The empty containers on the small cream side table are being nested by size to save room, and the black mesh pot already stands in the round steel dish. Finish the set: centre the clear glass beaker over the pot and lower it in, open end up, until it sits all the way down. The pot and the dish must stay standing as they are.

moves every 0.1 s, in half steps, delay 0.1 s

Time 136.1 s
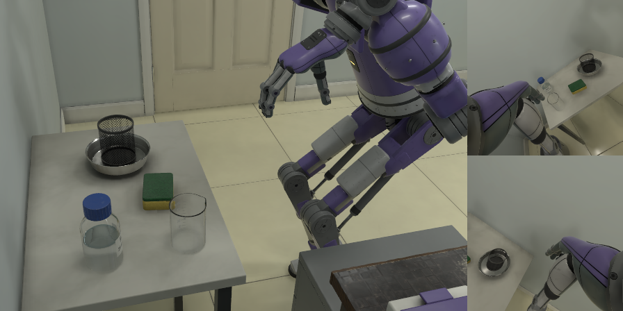C533 R457584560500600500404500472096t515488623i521606624m504606625r487607622e490567635 L535605463500600500596500528096t515512623i521394624m504394625r487393622e610610468

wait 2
Li501500500r500511501
Li502500500m501500500r500542494
Li502500500m502500500r502563467
Lr503550448
Lr502522457
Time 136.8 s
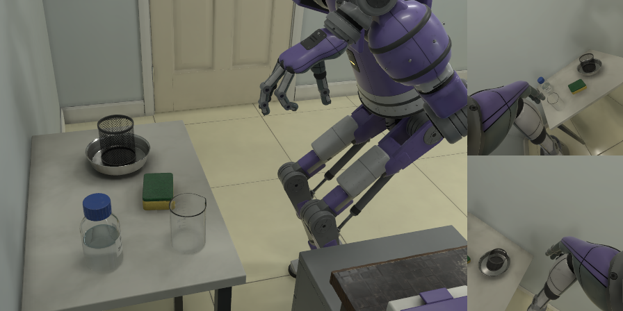C533 R457584560500600500404500472096t515488623i521606624m504606625r487607622e490567635 L535606463500600500596500528096t515512623i523394624m506394625r489457590e610610468

Lr501503478
Lr500500492
Li500502501r500499496
L489506496500504500500t500495501i500507501m500505500
L472514490500510500500
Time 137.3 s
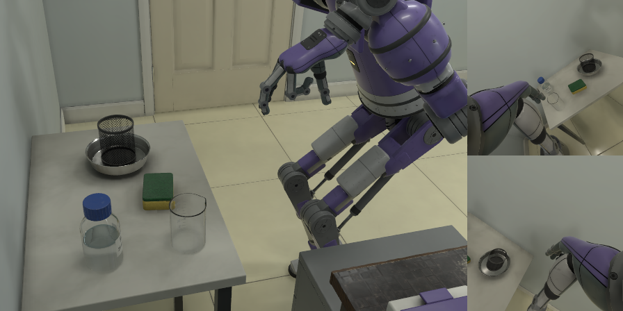C533 R457584560500600500404500472096t515488623i521606624m504606625r487607622e490567635 L534606463500600500596500527096t515511623i523398625m506395625r490460566e610610468

L452524485500516500500t500496501m500505500
L439532480500516500500t500495501m500501500
L430538477500516500500t500498500m500502500
L422544474499516502500t500499500
L420548474499516502500
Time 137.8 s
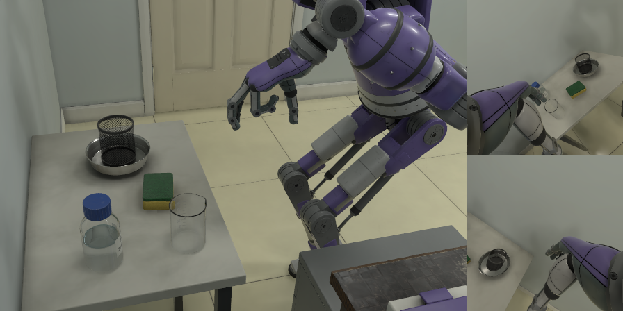C533 R457584560500600500404500472096t515488623i521606624m504606625r487607622e490567635 L517615458501600500599499512089t515505624i523401625m506400625r490460566e608597466

L421550472499516502500
L425550473501514503500
L427554474501514503500
L430558477499516504500
L433562478499516504500
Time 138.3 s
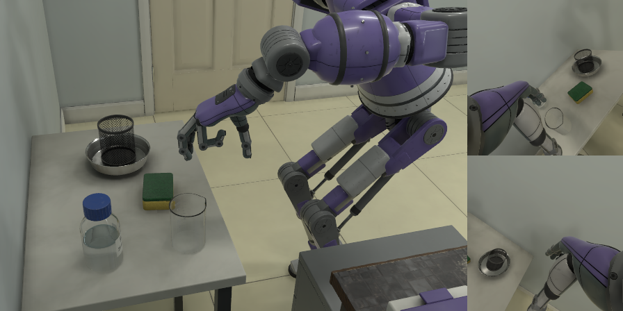C533 R457584560500600500404500472096t515488623i521606624m504606625r487607622e490567635 L497629451501600500600499497089t515505624i523401625m506401625r490460566e591573466

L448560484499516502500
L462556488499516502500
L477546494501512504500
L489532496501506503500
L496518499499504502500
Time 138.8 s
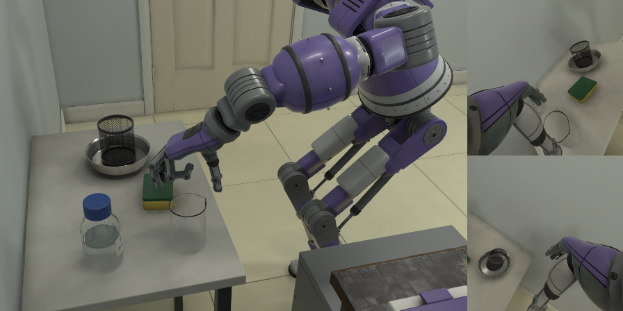C533 R456584560500600500404500472096t515488623i521606624m504606625r487607622e490567635 L488643448500600501599500485089t515505624i523401625m506401625r490460566e578576467

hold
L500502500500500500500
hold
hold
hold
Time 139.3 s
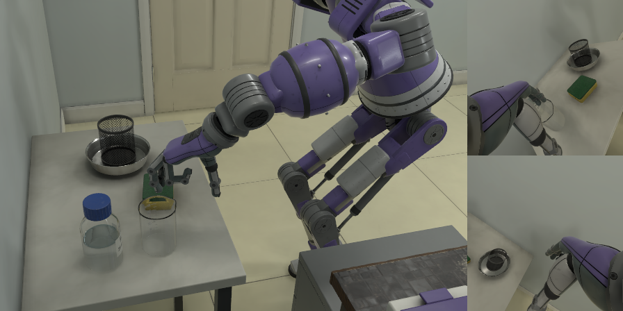C533 R456584560500600500404500472096t515488623i521606624m504606625r487607622e490567635 L487643448500600500599500485089t515505624i523401625m506401625r490460566e578577467

hold
L485500495504500499500
L464500489509500499500
L445502487511500498500
L435504485511500498500
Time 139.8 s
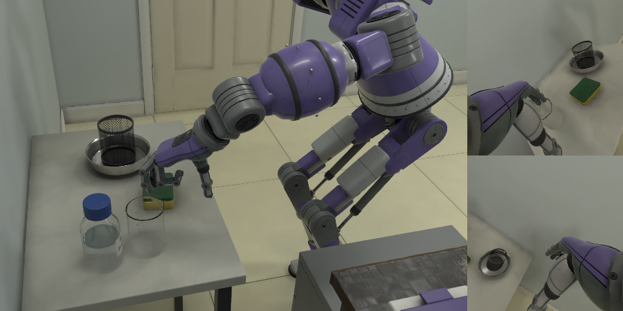C533 R456584560500600500404500472096t515488623i521606624m504606625r487607622e490567635 L479643446502600507599500485089t515505624i523401625m506401625r490460566e568579469

Re500500500 L449520488511500498500e422548523
L469536493511500500500e445560518
L489540494506498500500
L497534497
L500526500500500500500
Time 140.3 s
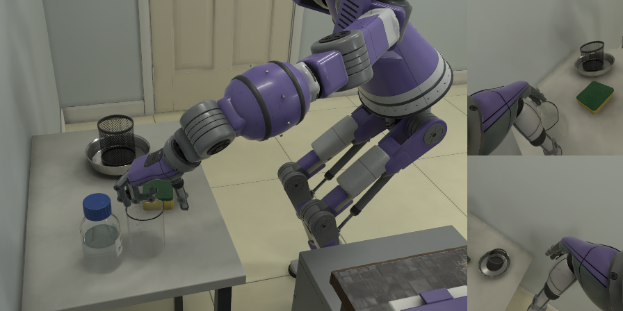C533 R457584560500600500404500472096t515488623i521606624m504606625r487607622e490567635 L472650445501599514599501485090t515505624i523401625m506399624r490460566e554590473

L504528499m500502501
L504528499
Lm500508503
Lm500512503
Lm500516503
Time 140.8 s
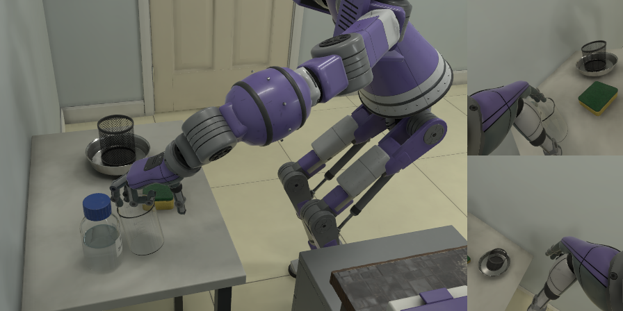C533 R457584560500600500404500472096t515488623i521606624m504606625r487607622e490567635 L472651445498599514599504485094t515505624i523401625m507390623r490460566e555591473

L508518501m499518503
L508510501m499519504
L510504501m499519503
L510500501m499515503
L511496500
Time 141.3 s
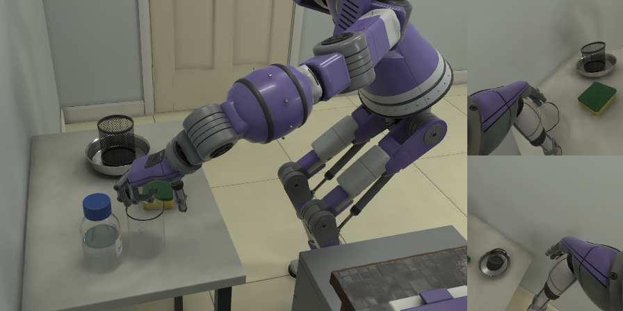C533 R456584560500600500404500472096t515488623i521606624m504606625r487607622e490567635 L473651445501599514599501485084t515505624i523401625m506411627r490460566e555590473

L504480499499502497500m500495500
L502474501496504501500m500490498
L491472501492506504500m500490498
L482474502489510507500
L478482501487512508500
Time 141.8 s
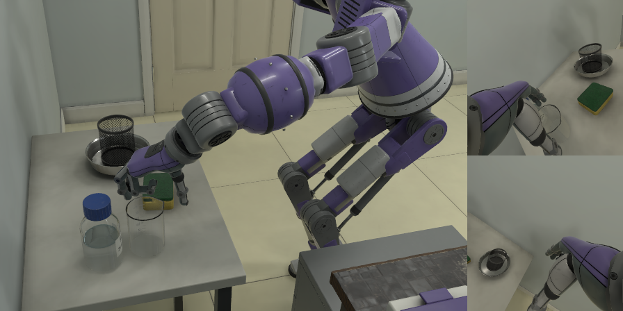C533 R456584560500600500404500472096t515488623i521606624m504606625r487607622e490567635 L471644445498600507598503478089t515506624i523401625m506401625r490460566e556587472

L480492501487512508500
L485498501492508506500
L489500500497506503500
hold
hold
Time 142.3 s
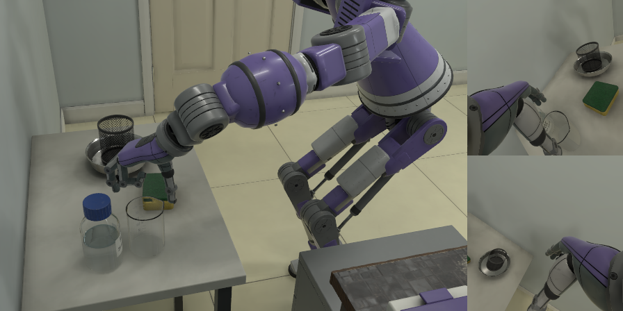C533 R456584560500600500404500472096t515488623i521606624m504606625r487607622e490567635 L468643445495600502596505472089t515506624i523401625m506401625r490460566e554587474

hold
L503518499
L503534497
L503540497
L501534498
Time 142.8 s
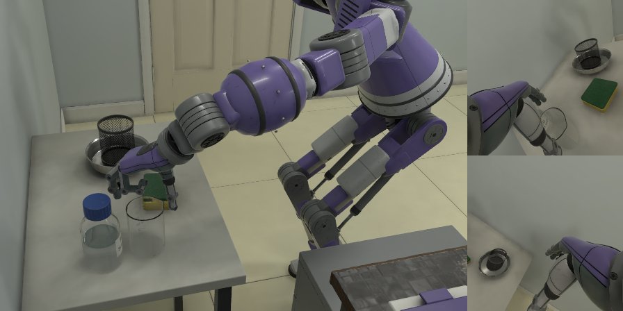C533 R456584560500600500404500472096t515488623i521606624m504606625r487607622e490567635 L469650444495600502596505473089t515506624i523401625m506401625r490460566e554590474

L500528500
L500520500
L500510500
hold
hold
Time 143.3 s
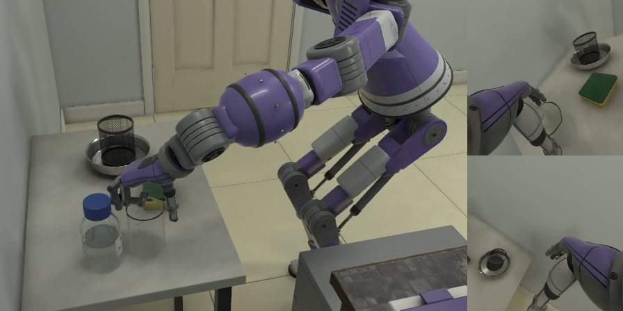C533 R457584560500600500404500472096t515488623i521606624m504606625r487607622e490567635 L469654444495600502596505473088t515505624i523402625m506401625r490460566e553593474

Lt500494500i501506500m500506500
Lt500489500i501511500m500512500
Lt500488500i500512500m500512500
Li499500500m500506500
Lt500499500i499500500m500499500
Lt500495501i500502501m500501500r500500497
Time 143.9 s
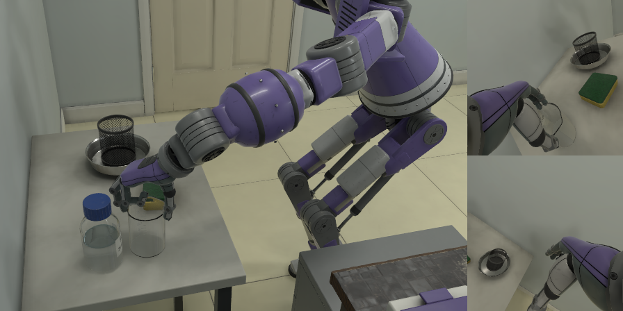C533 R456584560500600500404500472096t515488623i521606624m504606625r487607622e490567635 L469654444495600502596505473068t515494625i523411625m506411625r490460566e553592474

Lt500489500i500507500m500504499
Lt500486499i500509499m500508499r500500497
L500494500i500508499r500500497
L500480500t501487499i499509500m500508500
L501460504t501486499r500500497
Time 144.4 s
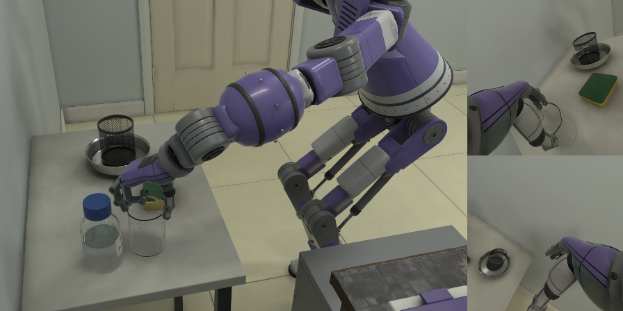C533 R456584560500600500404500472096t515488623i521606624m504606625r487607622e490567635 L469652444495600502596505473063t515492625i524413625m506414625r490460561e553591474

L499442508r500499497
L496428518500498500500
L491418531500496500500r500499497
L482418549500494500500
L475432563500494500500
